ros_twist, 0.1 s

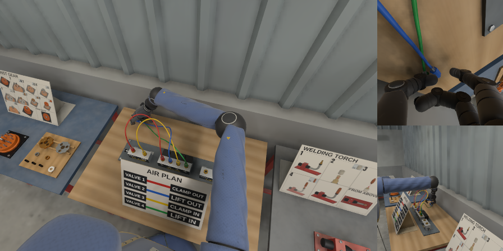R 766 435 32, -7 56 -83, -79 47 39, 0, tips 0 -16 164, 15 31 178, -15 -25 119. Base. Camera 195 -134 1063, 52 19 -84, 33 -94 -1

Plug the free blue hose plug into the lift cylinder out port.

twist: {linear: {x: 0.006, y: -0.003, z: 0.038}, angular: {x: 0.00, y: 0.00, z: 0.00}}
gripper: {position: 0.011}
thumb: {thumb_x: 0.000, thumb_y: 0.004, thumb_z: -0.012}
index: {index_x: 0.000, index_y: 0.000, index_z: 0.000}
middle: {middle_x: 0.000, middle_y: 0.000, middle_z: 0.000}
cmd_vel: {linear: {x: 0.000, y: 0.000}, angular: {z: 0.00}}
